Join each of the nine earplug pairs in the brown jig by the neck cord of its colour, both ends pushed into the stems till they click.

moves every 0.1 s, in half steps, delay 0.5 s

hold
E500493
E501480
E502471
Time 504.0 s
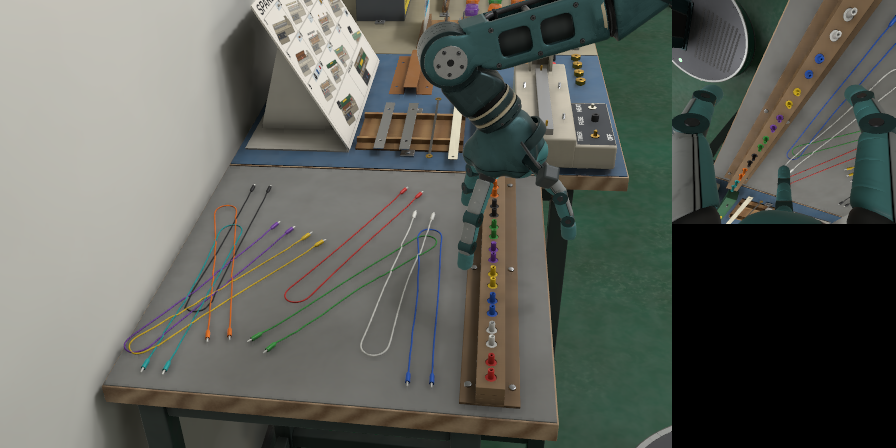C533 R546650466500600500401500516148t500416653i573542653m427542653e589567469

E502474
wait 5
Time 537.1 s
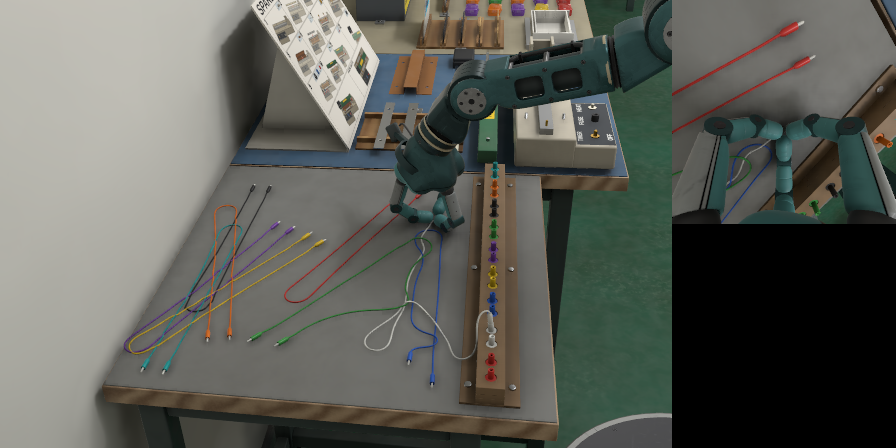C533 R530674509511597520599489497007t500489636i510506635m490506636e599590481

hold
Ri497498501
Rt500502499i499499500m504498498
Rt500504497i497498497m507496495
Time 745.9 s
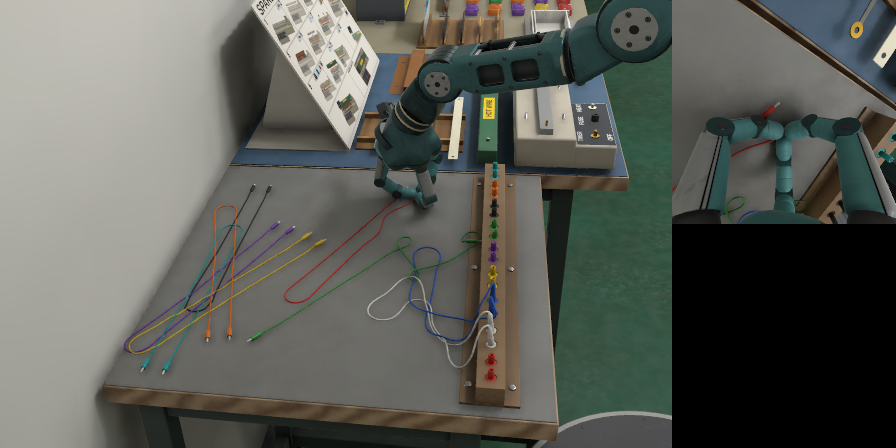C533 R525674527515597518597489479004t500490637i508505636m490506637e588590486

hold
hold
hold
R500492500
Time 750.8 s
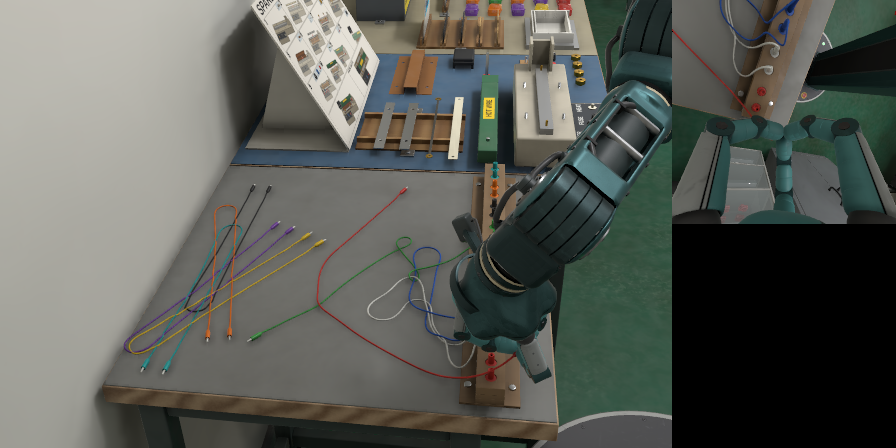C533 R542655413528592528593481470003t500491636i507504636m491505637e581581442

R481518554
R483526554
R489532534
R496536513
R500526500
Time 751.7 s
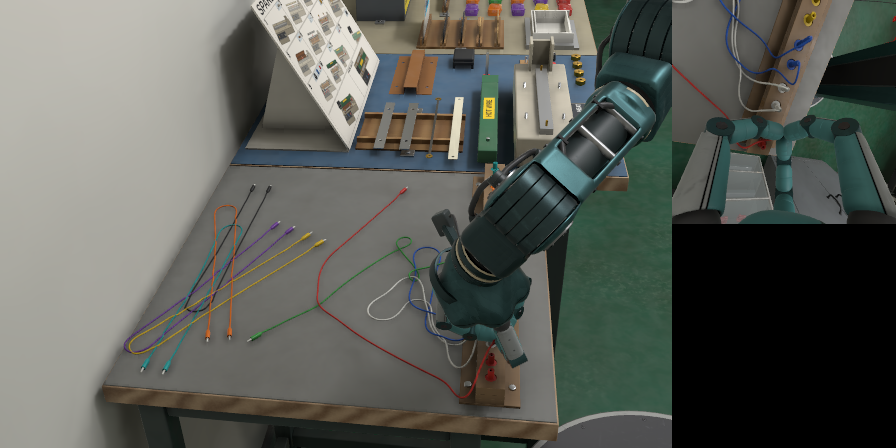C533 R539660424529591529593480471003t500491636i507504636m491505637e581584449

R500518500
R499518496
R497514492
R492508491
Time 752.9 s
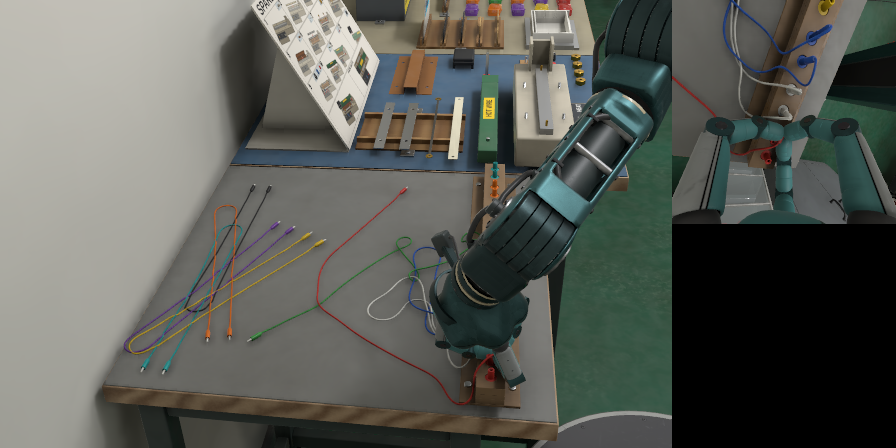C533 R539667424529591529594480471002t500491635i507504635m491505635e578582445

R496488499t500515489i482490482m519489483
R498480500
R500470502i483490482
R503466504496500503500t500513491i485491485m517490486
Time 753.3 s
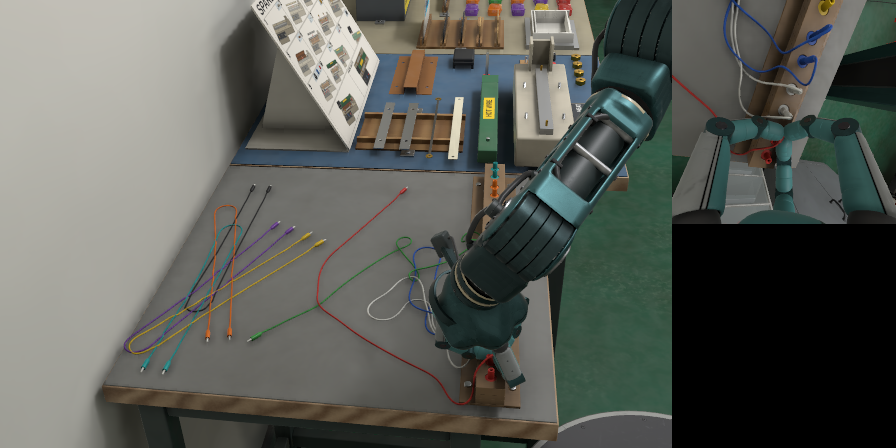C533 R539667424529591529594480471002t500491635i507504636m491505635e578581445

R500472500483500517500
R498482498467500532500t500514489i483490483m519489484
R498490498457498544500t500515489i483490482m520489483
R498496498451498549500t500515488m520489482
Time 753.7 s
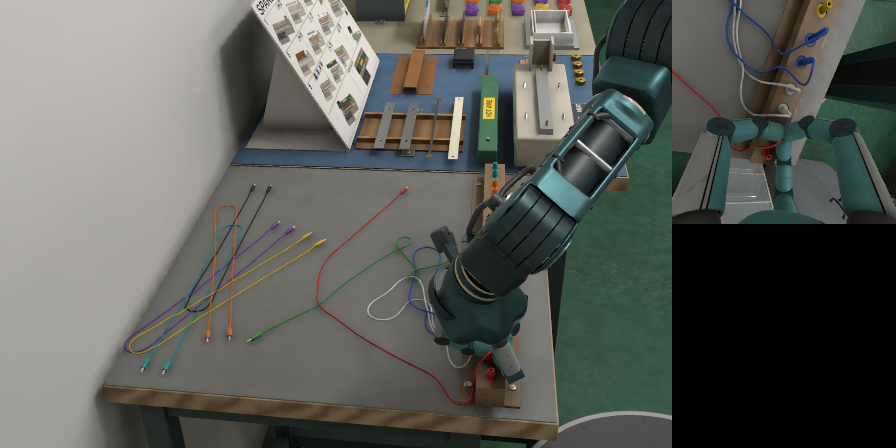C533 R538665424528592529594480471001t500491635i506503636m491505635e580583448

R499500496456498542500
R499500496467498532500
R499502496481500519500
R500502498491500508500
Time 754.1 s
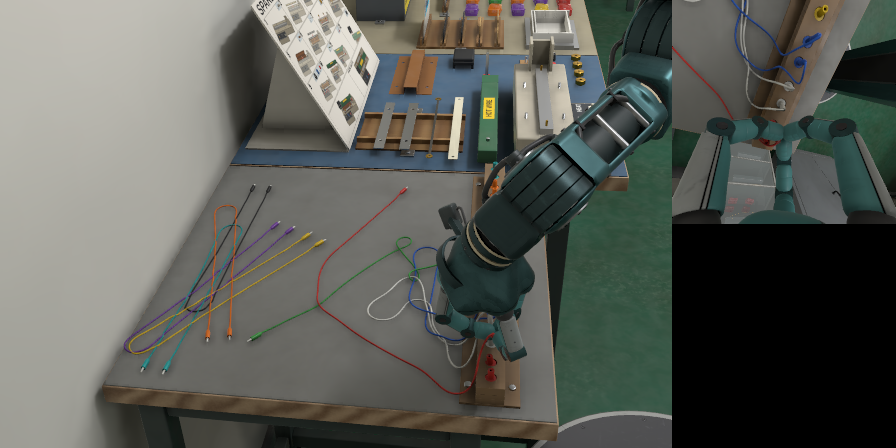C533 R538659424520596520595486473001t500491636i506503636m491505635e589589458

hold
hold
hold
hold
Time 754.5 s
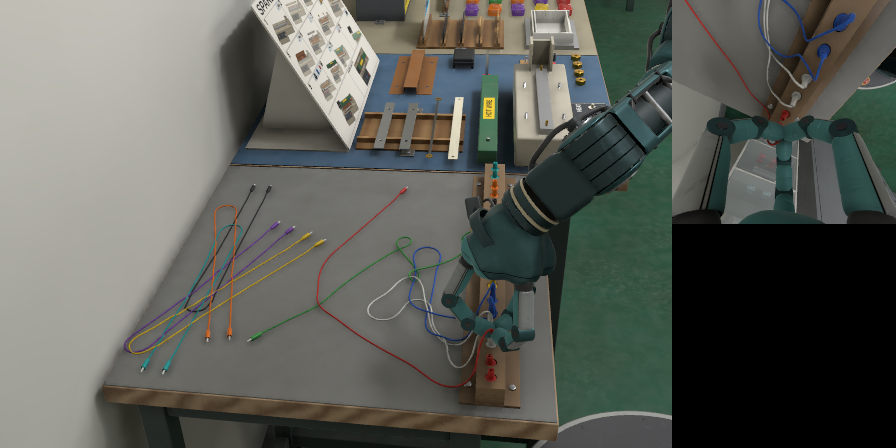C533 R537658422486598486596510475000t500491636i506503636m491505636e605593475

hold
R498502502
hold
hold
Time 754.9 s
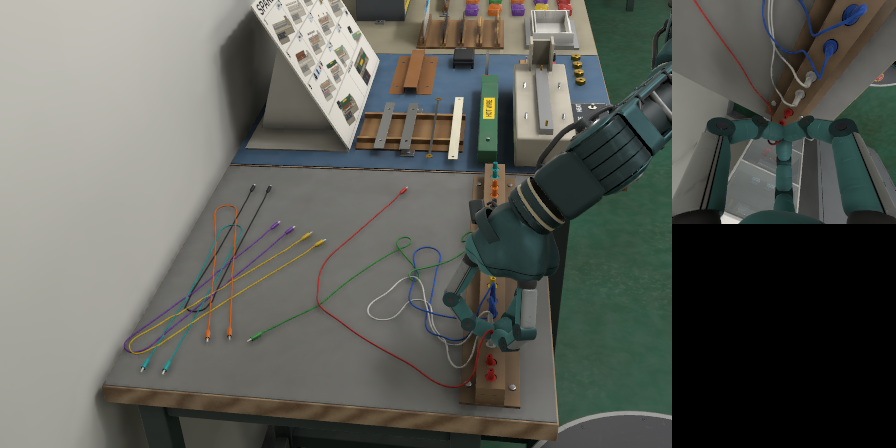C533 R537658422483597482596512475000t500491636i506503636m491505636e606593476

hold
R502480498504500497500
R501462496511500490500
R505470491530502471500
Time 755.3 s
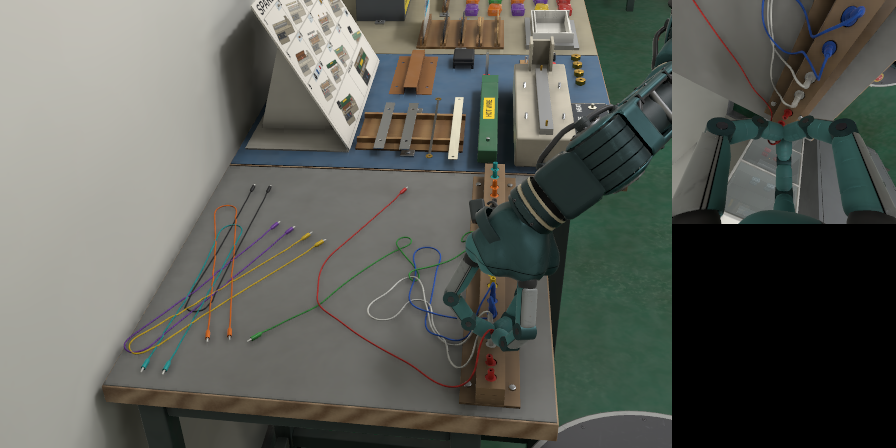C533 R537659422483597482596512475000t500491636i506503636m491505636e606593476

R508486485547502454500
R509496480552500449500
R509504482549500451500
R508512488537502465500
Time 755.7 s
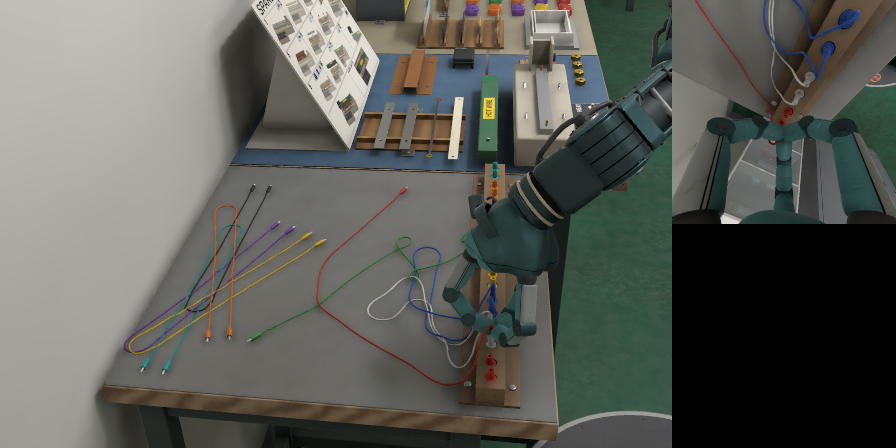C533 R537656422485598484596511475000t500491636i506503636m491505636e606593476

R505524495519502481500
R504524501507500493500
hold
hold
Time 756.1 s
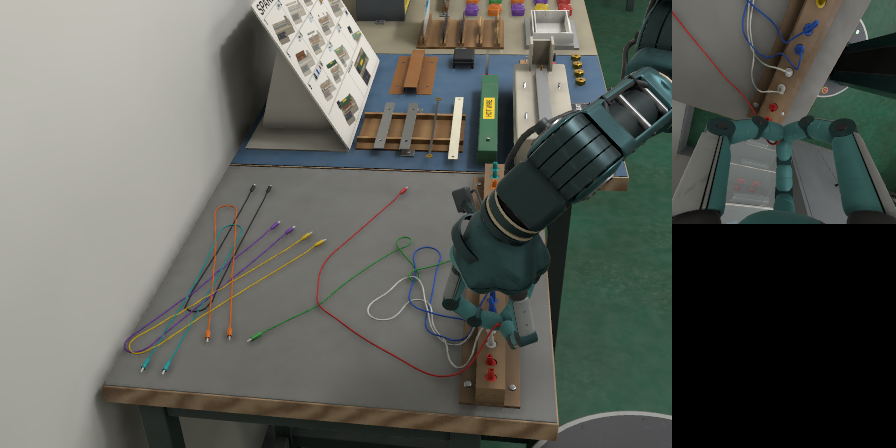C533 R539653420512599512596492474000t500491636i506503636m491505636e592590459

R498500500500500500500
hold
hold
R494514511t500514490i484491484m518490484
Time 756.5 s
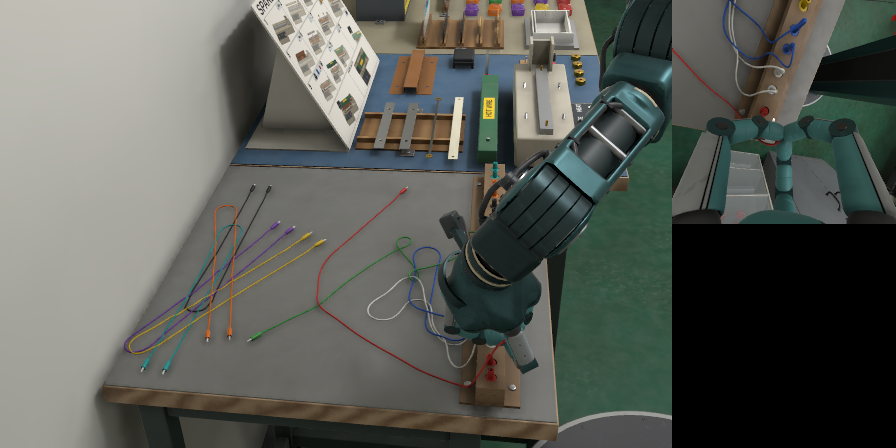C533 R541657419529591529594480471000t500491636i506503636m491505636e581583446

R489526522t500511492i487493488m515491488
R490530524498500500500t500510493i489494490m513492490
R491526520t500509495i491495492m512493492
R494520511t500508495i492496493m510494493
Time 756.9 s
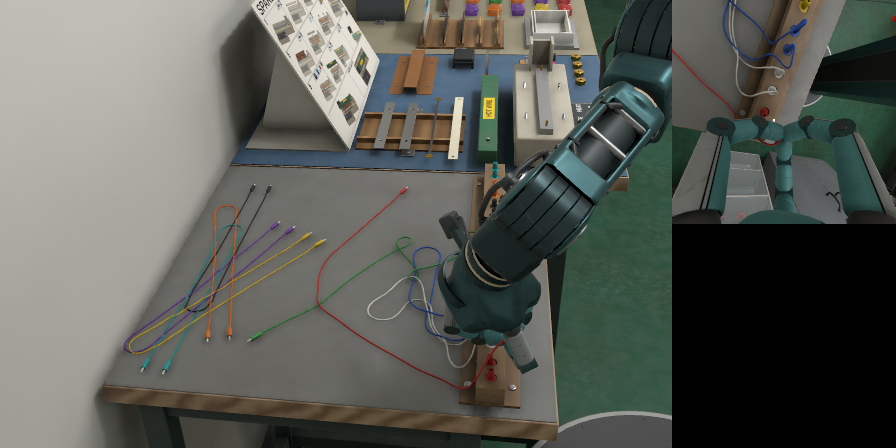C533 R541658419529591529594480471000t500491636i506503636m491505636e581583446

R498514502t500507495i493496493
R500512500t500507496i494496494m509495494
R502510500t500506496
R500510500m508495494
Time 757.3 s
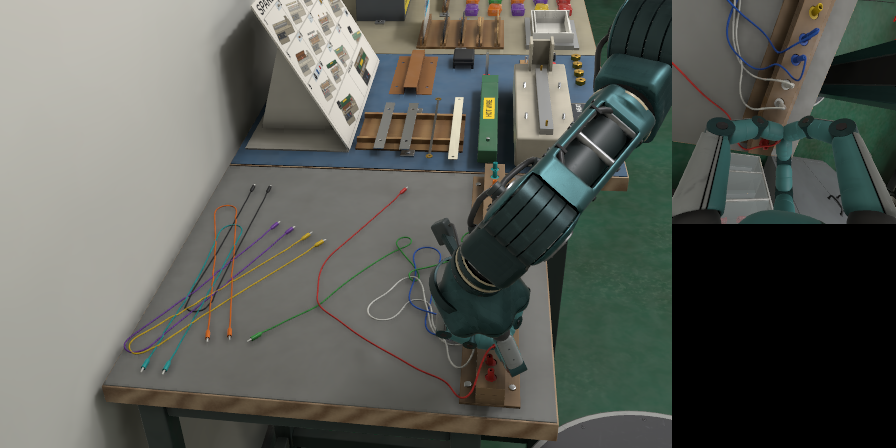C533 R539663423529591529594479471001t500491636i506503636m491505636e580583447

R500514500i495497495m508495495
R500514498t500506497
R497512496m507496496
R495512495
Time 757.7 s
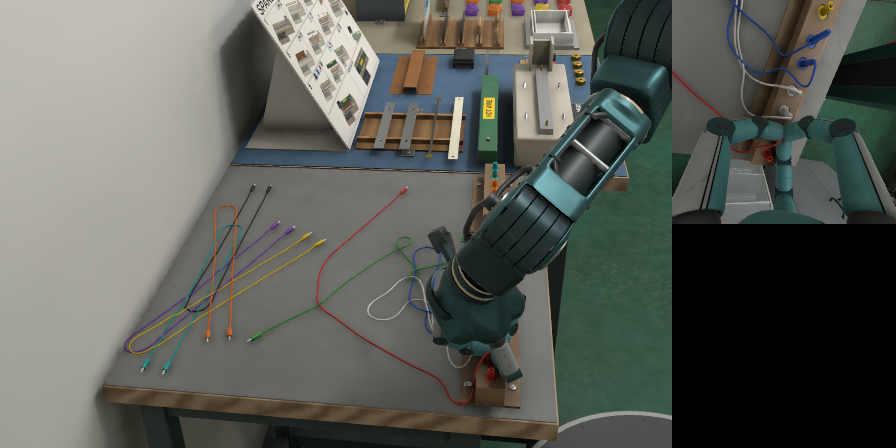C533 R538666424529591529594480471001t500491636i506503636m491505636e579583447

R492510491
R490510489
R490508488
R490508488
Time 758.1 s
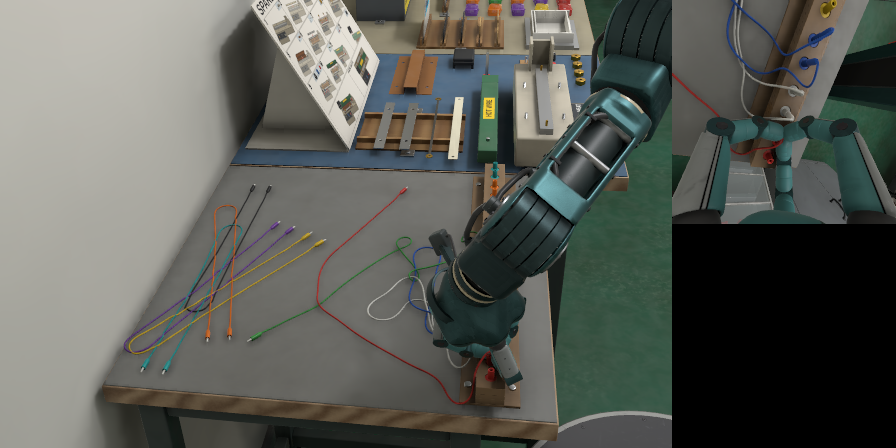C533 R538667424528592529594480471001t500491635i506503635m491505635e579582446

hold
hold
R492504491t500509494i489494491m511493492
R495498497t500514490i483490485m517490486
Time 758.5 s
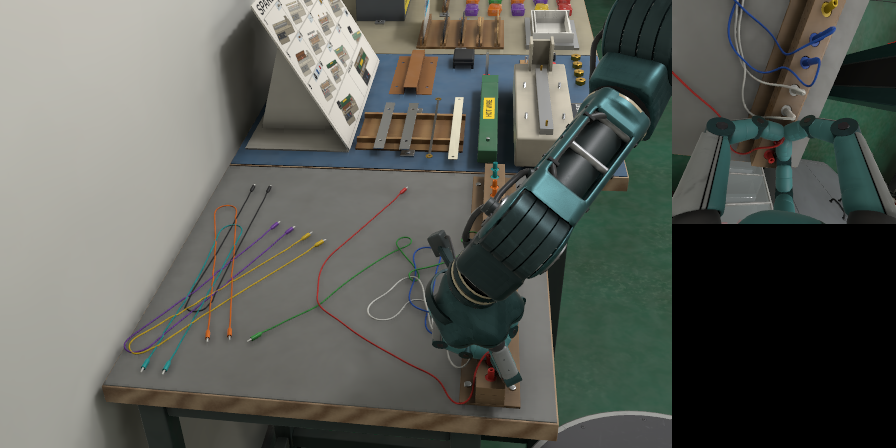C533 R538667424529591529594480471001t500491636i507504635m491505635e577581445

R498490498t500515489i482490483m519489484
R500482500m519489483
R502470502t500515488
R502464502496500503500t500512491i487492487m516491487
R500472500481500517500t500511493i488493489m515491489
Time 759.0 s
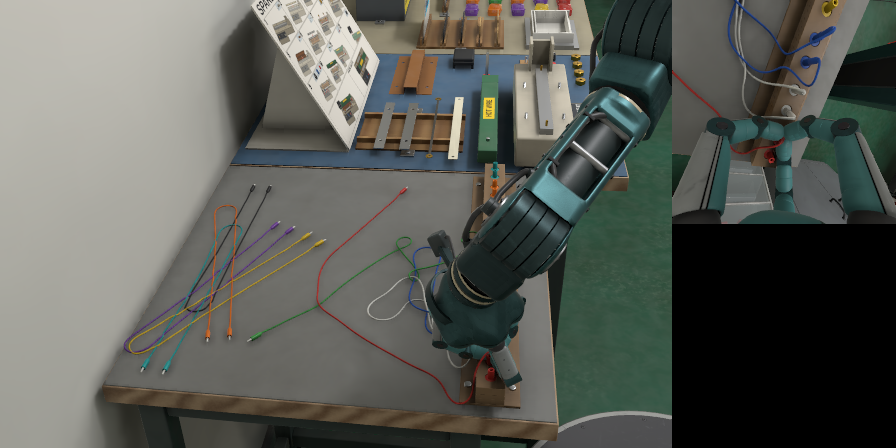C533 R538667424529591529594480471001t500491636i507504635m491505635e578582446

R498484498465500534500t500512491i487492487m517490486
R500494500457498544500t500514489i485491484m518489484
R500498500453498546500t500515488i483491482m520488482
R500500498458498541500
